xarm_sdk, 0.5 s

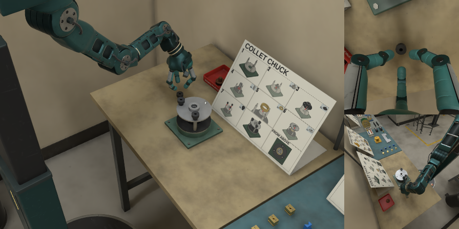R 560 108 915, 0 0 -100, -62 79 0, 33, tips 0 -25 152, 21 12 153, -22 13 152. Base. Camera -266 -998 2101, 41 58 -70, 81 -59 -1
arm.set_servo_cartesian([560.0, 107.6, 915.4, 179.9, -0.2, -141.9])
arm.set_gripper_position(191)
arm.move_thumb(0.0, -24.7, 152.1)
arm.move_index(21.2, 12.3, 152.6)
arm.move_middle(-22.1, 12.8, 152.2)
base.move(0.0, 0.0, 0.0)

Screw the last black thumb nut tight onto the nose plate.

arm.set_servo_cartesian([560.9, 107.0, 890.3, 180.0, 0.2, -141.9])
arm.set_gripper_position(239)
arm.move_thumb(0.0, -29.7, 152.1)
arm.move_index(25.2, 14.3, 152.6)
arm.move_middle(-25.1, 14.8, 152.2)
